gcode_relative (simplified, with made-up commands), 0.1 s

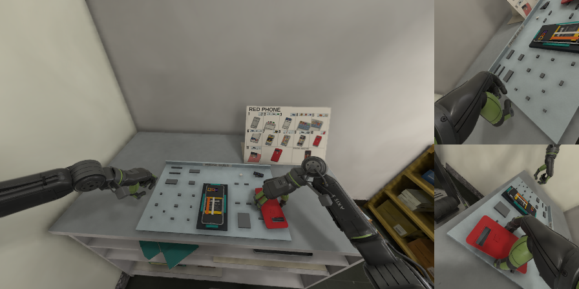R 425 -176 28, 0 2 -100, -12 99 2, 73, tips 15 1 124, 24 90 125, 7 90 125, -10 41 58, -21 40 53. L 421 299 71, 0 0 -100, -90 43 -1, 5, tips 17 -32 107, 18 -61 108, 6 -43 75, -10 -40 67, -21 -39 60. Base. Camera 108 7 559, 79 6 -61, 7 -100 0

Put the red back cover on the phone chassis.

T1 G91 G1 X0.0 Y-0.3 Z3.7 A0.0 B0.1 C0.5 S58.4
T1 M100 (ring) -0.9 0.7 -0.3
T2 G91 G1 X0.0 Y0.0 Z0.0 A0.0 B0.0 C0.0 S5.4
